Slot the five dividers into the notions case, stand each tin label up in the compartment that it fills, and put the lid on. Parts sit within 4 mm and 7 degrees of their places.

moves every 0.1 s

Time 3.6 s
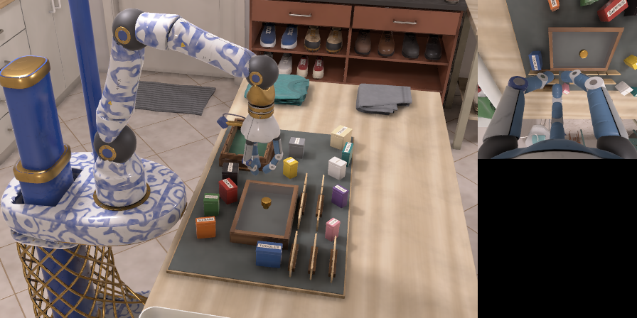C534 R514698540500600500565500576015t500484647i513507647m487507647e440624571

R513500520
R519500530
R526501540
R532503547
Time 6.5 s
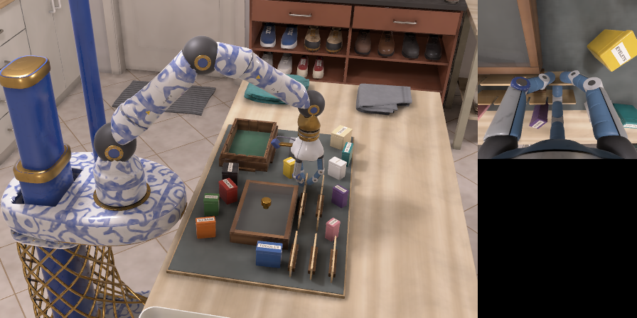C534 R549746592500600501565500576009t500488647i511506647m489507647e478646584

Rt500505500i495497500m505497500
Rt500505500i495497500m500499500
Rt500506500i500500499
Rt500502499i497499499m504497498
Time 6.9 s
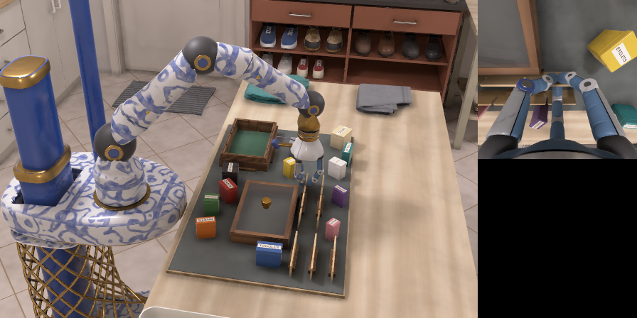C534 R549746592500600501565500576005t500492648i508504647m488507648e478646584

Rt500509494i488493492m515491491
Rt500516489i478487484m525486483
Rt500521485i473485478m530483476
Rt500520486m529483477
Rt500520487
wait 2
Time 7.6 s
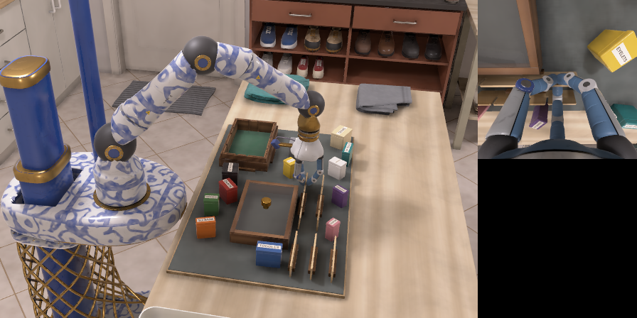C534 R549746592500600501565500576000t500493645i505502645m491506647e478646584

R500496500m528483478
R500491500
R500483500
R500477500
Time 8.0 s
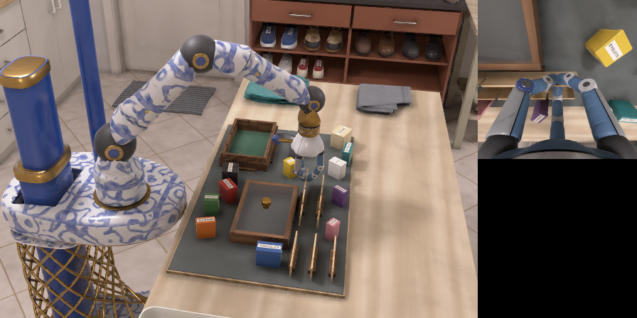C534 R549741592500600501565499576000t500493646i506502645m491505647e477644584

R500471500
R500470500
R500474500
R499483500
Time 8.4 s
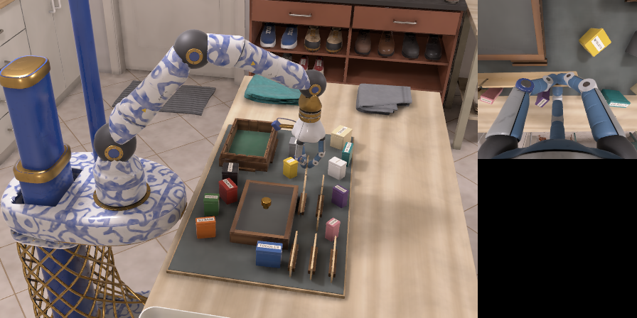C534 R549730592500600501565499576000t500493646i506502645m491505647e473641583

R500491500
hold
hold
R500500500
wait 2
R497495504
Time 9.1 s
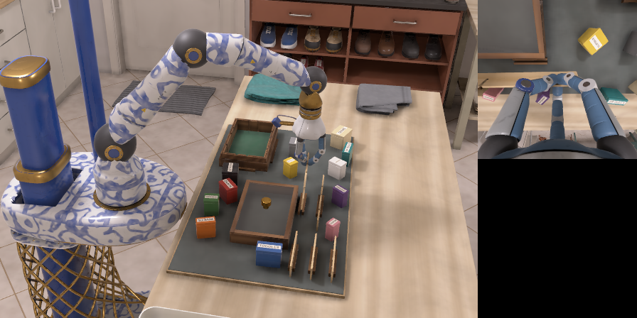C534 R549729592500600501565500576000t500493646i506502645m491505647e473641583

R494490511499500500500
R488490521
R483493531
R477497541500501499500
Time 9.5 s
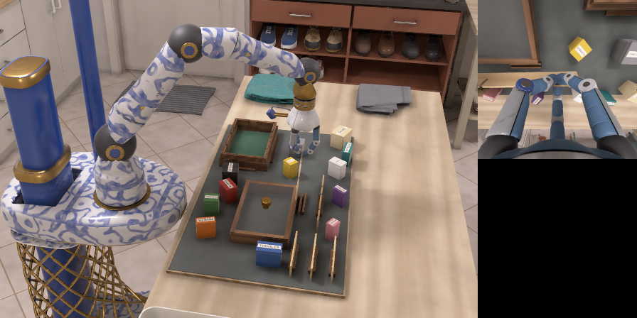C534 R544725601500600500565500576000t500493646i506502645m491505647e469638586

R473499548
R470499552499500499500
R471499553499500499500
R470500554500501499500
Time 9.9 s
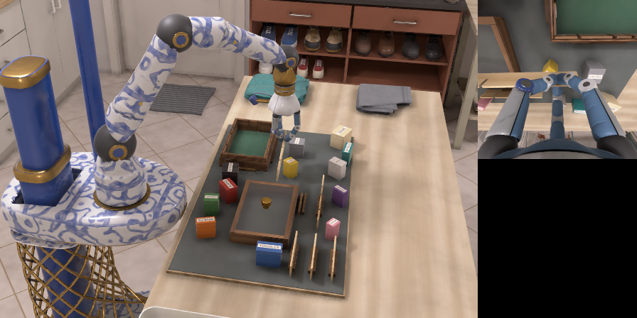C534 R533725621502600499566500576000t500493646i506502645m491505647e461634593

R469500554e485497521
R470499553e487499521
R470499553500501499500e490501519
R470500553e492502519
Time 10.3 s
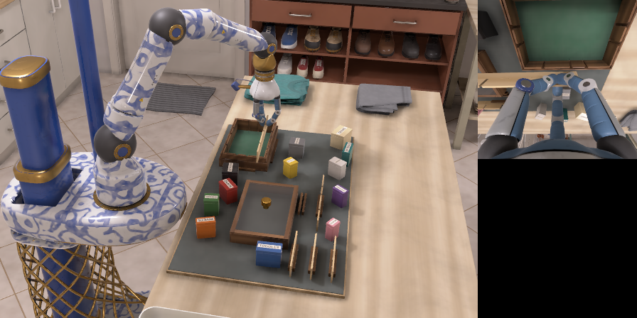C534 R520725644503600498567499575000t500493646i506502645m491505647e456634601

R470500552500500499500
R474502546
R479505537500500500500
R485511526500501500500
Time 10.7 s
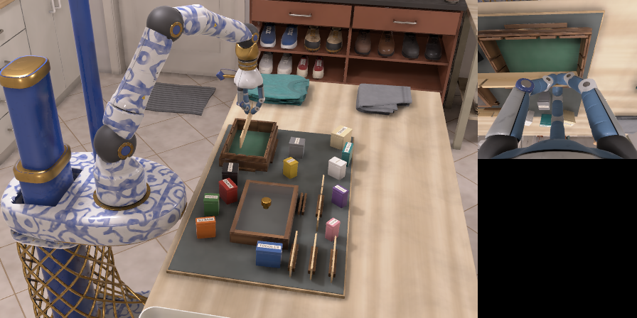C534 R509726663504600498567499574000t500493646i506502645m491505647e453636609

R490516517
R496516508
R499511502
R500505500
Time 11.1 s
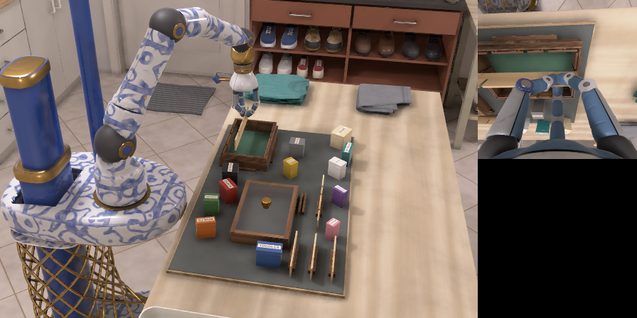C534 R506732668505600498567499574000t500493646i506502645m491505647e454638613

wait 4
R500500500
hold
hold
hold
R502503500
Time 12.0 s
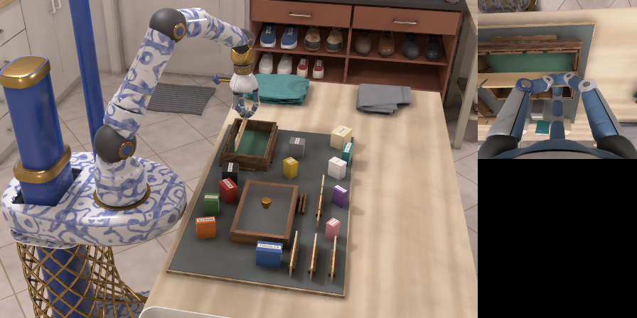C534 R506733668505600498567499574000t500493646i506502645m491505647e455638613

R504506500499500499500
hold
R501502500
R500500499
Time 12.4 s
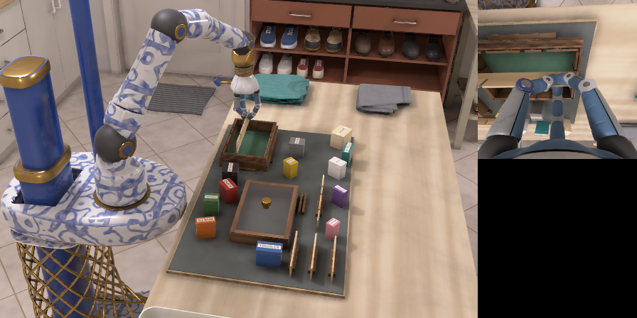C534 R507734668505600497567499574000t500493646i506502645m491505647e455639614

hold
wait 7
R500501500
R500504500
R500506500
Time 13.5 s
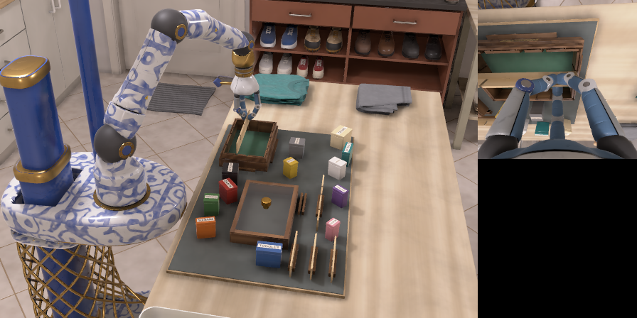C534 R507735668505600497567499574000t500493646i506502645m491505647e455639614

R500506500
R500505499
R499505499
hold
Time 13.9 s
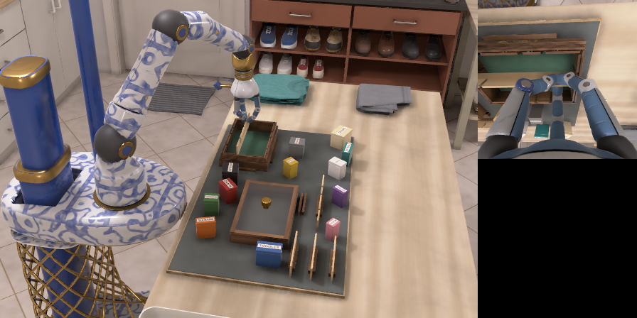C534 R507738668505600497567499574000t500493646i506502645m491505647e456640615

R500501500
hold
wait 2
R500501500
R500503500
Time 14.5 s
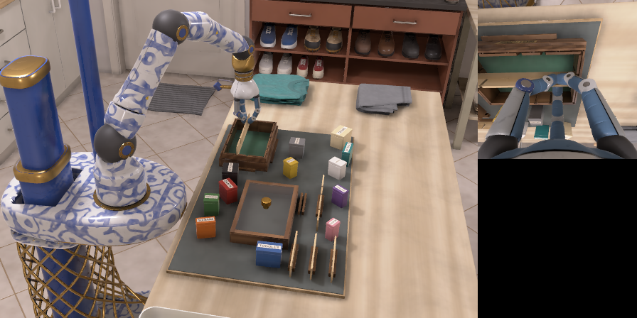C534 R507738668505600497567499574000t500493646i506502645m491505647e456640615

R500505500
R500505500
R500505500
R500506500
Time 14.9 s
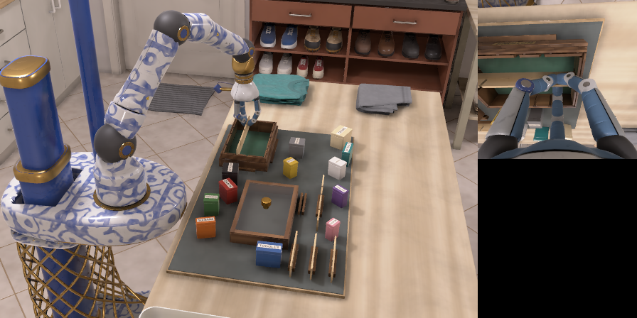C534 R507740668505600497567499574000t500493646i506502645m491505647e457641615

R500506500
R500506500
R500505499
R500505499
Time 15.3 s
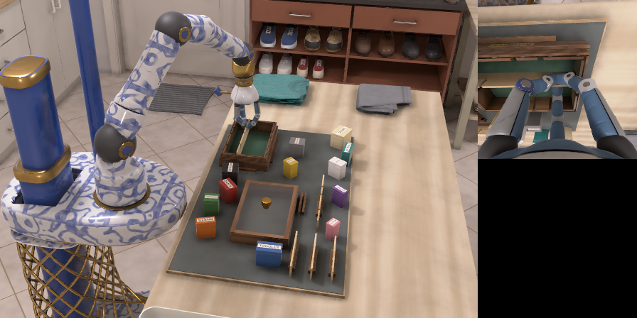C534 R507743668505600497567499574000t500493646i506502645m491505647e457641616

R500505500
R500506500
hold
hold
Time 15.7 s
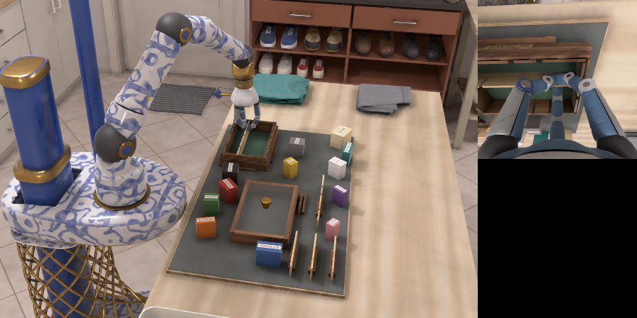C534 R507745668505600497567499574000t500493646i506502646m491506647e458642617

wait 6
Rt500514492i481490487m521488486
Rt500504498i494497497m506496497
Rt500499500i501500500m499500500
Rt500499500i501501500m499500500
Rt500499499i501501499m499501499
Rt500498499i501501499m499501499
Rt500495500i505503500m496502499
Rt500493501i506505501
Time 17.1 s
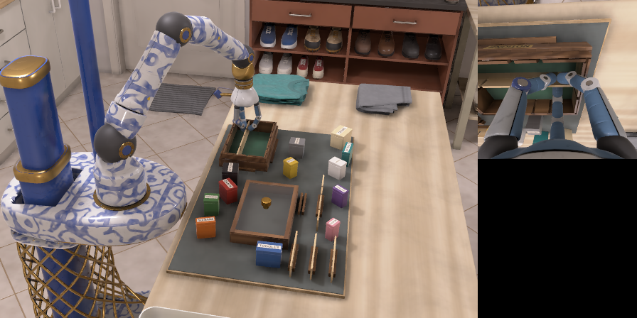C534 R507745668505600497567499574008t500489646i509503645m488507647e458642617

Rm498501500
Rt500498500
hold
hold
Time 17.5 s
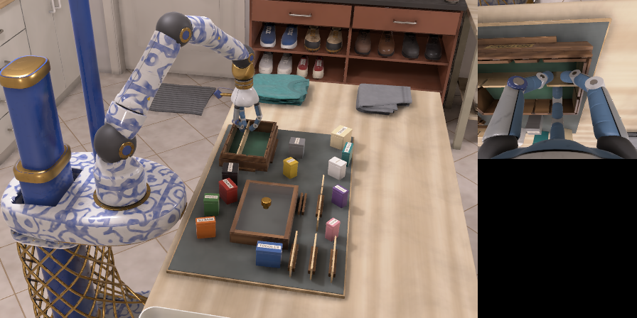C534 R507745668505600497567499574016t500484646i513507646m486508647e458642617

Ri501502501
hold
R500498500
R500492500
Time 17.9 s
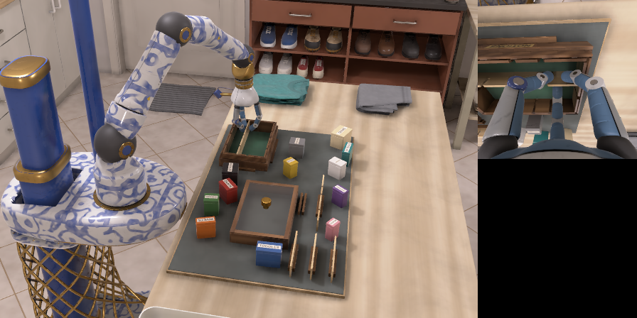C534 R507745668505600497567499574017t500484646i514508647m486508647e458642617

R500484500
R500473500i500499500
R501465498
R505468490
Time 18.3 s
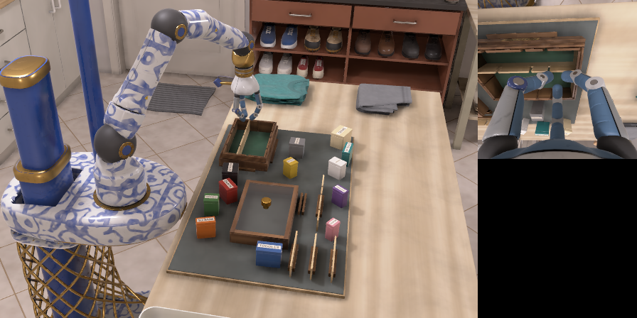C534 R507733667506600497567498574017t500484646i514508647m486508647e455639614

R510478481
R517489468500500501500
R522497457
R527499448500499501500
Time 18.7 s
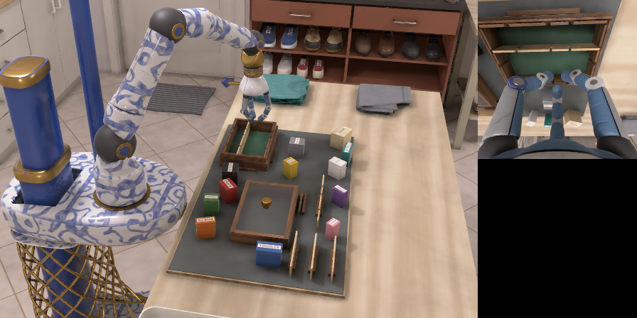C534 R515729652505600498567499574016t500484646i514508647m486508647e455635606

R530500443
R531500440500499501500
R531500439
R531500440500500501500
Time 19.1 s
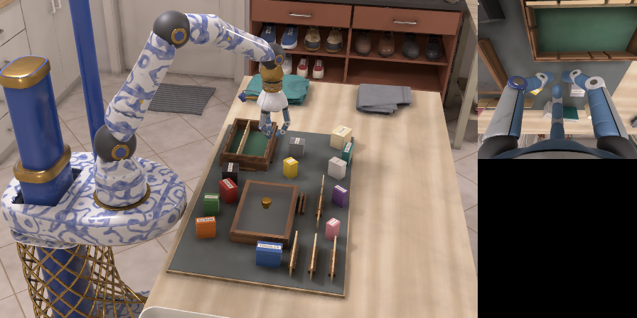C534 R528729627503600498566499575016t500484646i514508647m486508647e459634597

R530500441501500501500
R530500441
R531499440500499500500
R531500440500499501500
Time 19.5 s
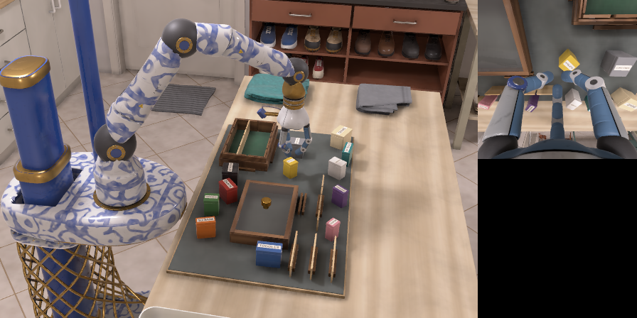C534 R540729606502600500566499575016t500484646i514508647m486508647e466636588

R530501442
R529500443
R528500445500500500500
R523502455
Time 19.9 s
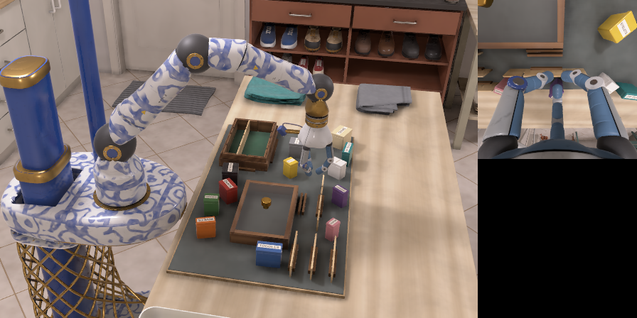C534 R553729582500600500565500576016t500484646i514508647m486508647e475642579

R517505466500499500500
R510512479
R505518489
R502517497
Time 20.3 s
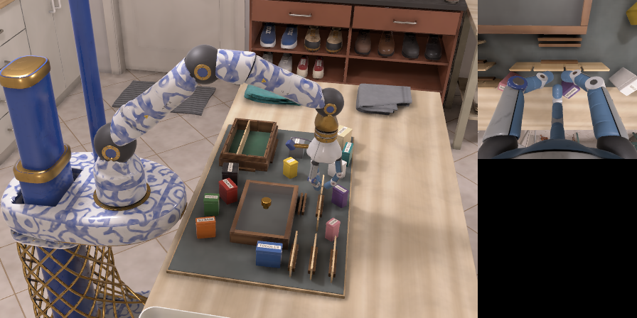C534 R558735571500600500565500576016t500484646i514508647m486508647e480647574

R500512500
hold
R500502500
hold
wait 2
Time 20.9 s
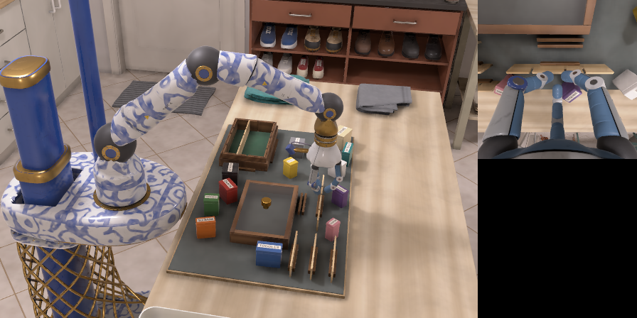C534 R558737571500600500565500576016t500484646i514508647m486508647e481648574

R499503501
R499507501499500500500
R500512500
R500516500
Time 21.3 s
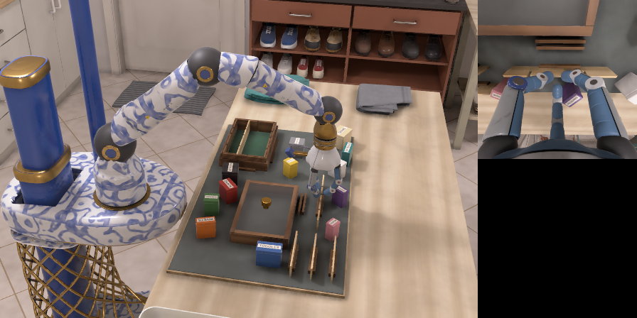C534 R558741572500600499565500576016t500484646i514508647m486508647e482649575

R500516500e504505503
R499514500t500502500i497499500m502499500e504504504
R499509500t500504500i495498500m504497500
R500504499i495497500
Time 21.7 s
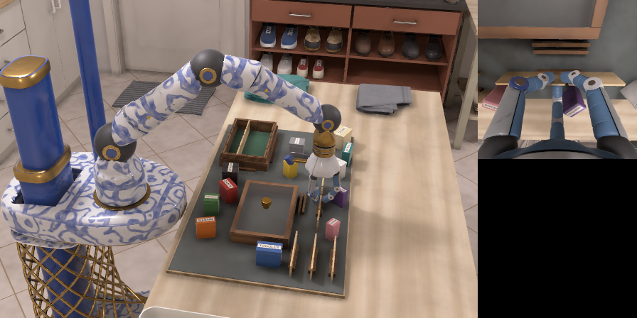C534 R558746572500600499565500576011t500487646i511507647m488507647e483651576

Rt500504501i495497500m504497500
R500500500t500504501i495497500m505498500
Rt500505500i499500499m501500500
Rt500506499m500500499
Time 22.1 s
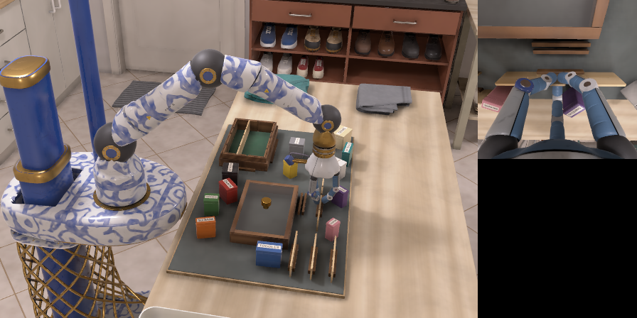C534 R558746572500600499565500576005t500491647i508504647m489506648e483651576

Rt500505497i493496496m507496496
Rt500511493i484491491m517490490
Rt500516489i477487484m525485483
Rt500518488i476487482m525485482
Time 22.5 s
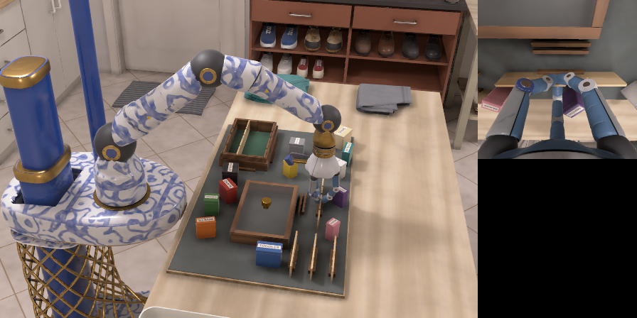C534 R558746572500600499565500576000t500493646i505502646m491506647e484651576

Rt500517489
hold
R500498500
R500493500
R500486500
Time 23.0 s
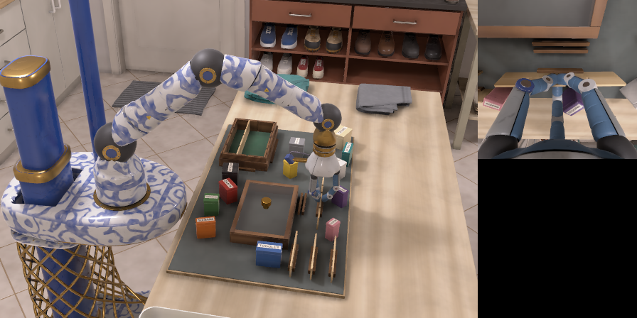C534 R558745572500600499565500576000t500493646i505502645m491506647e483651576

R498473503
R495462508
R489460519
R483465530
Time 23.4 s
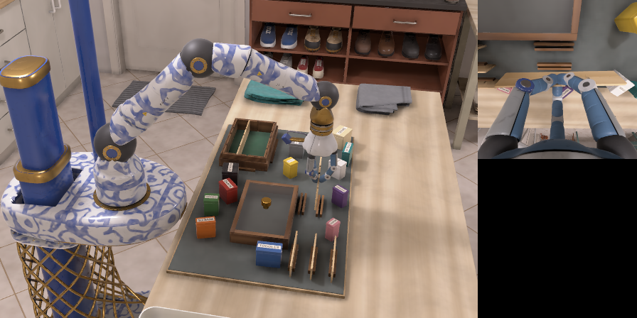C534 R554730577501600499565500576000t500493646i505502645m491505647e478645577

R476477541500501500500
R470487549
R467495554500500500500
R467498554
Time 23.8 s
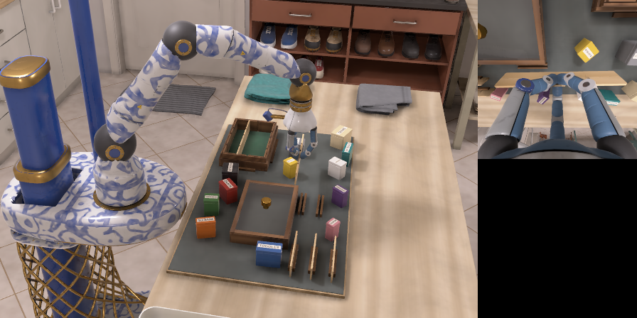C534 R542725597502600499565500576000t500493646i505502645m491505647e467636584

R468499555500500500500
R467500556
R467500555
R467500555
